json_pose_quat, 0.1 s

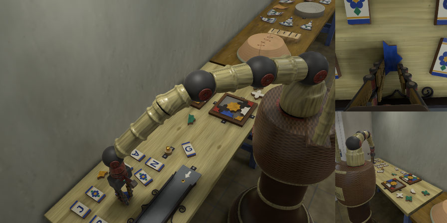R 701 441 870, -1 0 -100, -33 -94 0, 28. Base. Camera 252 1015 1963, 26 -70 -67, -96 -28 -8
{"arm": {"position": [0.701, 0.441, 0.870], "rotation": [0.002, 0.986, -0.167, -0.003], "gripper": 0.028}, "base": [0.000, 0.000, 0.000]}

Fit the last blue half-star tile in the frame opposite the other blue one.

{"arm": {"position": [0.701, 0.441, 0.878], "gripper": 0.022}}
